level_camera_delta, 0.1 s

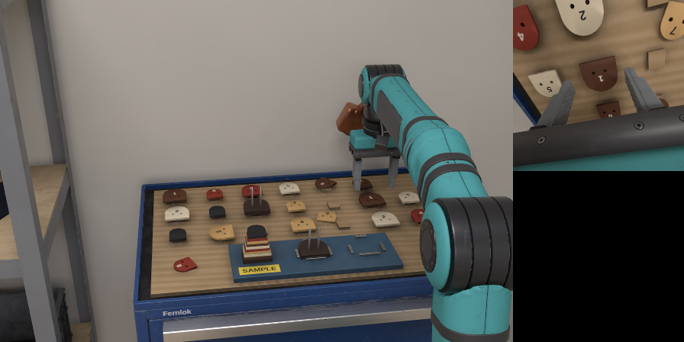R 250 639 1242, 0 100 0, -99 0 -13, 66. Base. Camera 705, 0 44 90, 100 1 0

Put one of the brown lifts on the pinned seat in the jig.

R500506500 B500500500
